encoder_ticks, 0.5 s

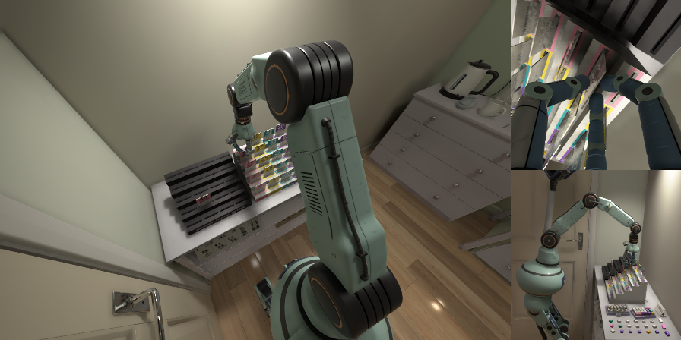R joints 5 30 87 1 58 -4, 528 -45 984, -5 1 -100, 100 -3 -5, 14, tips 0 -17 146, 12 7 146, -12 8 145. Torso joints 281. Base. Head -29 52. Camera 38 174 1525, 54 -30 -79, -48 -88 0
2105,2392,3035,2060,2710,2005,14,0,-17,146,12,7,146,-12,8,145,281,0,0,2048,1720,2638

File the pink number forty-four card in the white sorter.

2105,2384,3030,2060,2722,2005,20,0,-19,146,15,9,147,-15,9,146,281,0,0,2048,1721,2637
